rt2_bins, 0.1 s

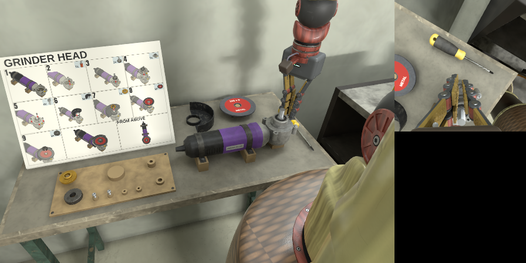R 444 -226 898, 0 0 -100, -92 -38 -1, 7. Camera -31 256 1345, 71 -29 -64, -39 -92 -2

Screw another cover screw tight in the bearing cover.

0 128 129 128 128 128 115 254
